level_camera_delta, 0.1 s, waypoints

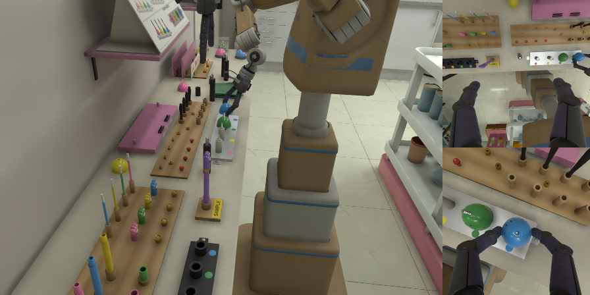R 40 617 1319, -46 88 -11, -24 0 97, 47, tips 0 -31 146, 0 33 146. L -29 268 933, 0 100 0, 11 0 99, 126, tips 0 75 146, 0 -74 147. Base. Camera 677, 2 52 85, 100 -3 0

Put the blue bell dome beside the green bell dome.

R500500500500500500485t500510498i500485497 L500500500500500500500 B500501500
